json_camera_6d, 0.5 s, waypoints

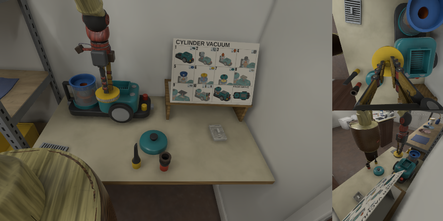R -257 -99 804, -7 76 64, -2 -65 76, 16. Camera 703, 8 -75 -65
{"arm": {"position": [-0.257, -0.099, 0.804], "rotation": [-0.997, -0.044, -0.064, -0.020, -0.647, 0.762], "gripper": 0.016}}

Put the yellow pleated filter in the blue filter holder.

{"arm": {"position": [-0.385, -0.208, 0.844], "rotation": [-0.996, -0.050, -0.068, -0.020, -0.648, 0.761], "gripper": 0.000}}
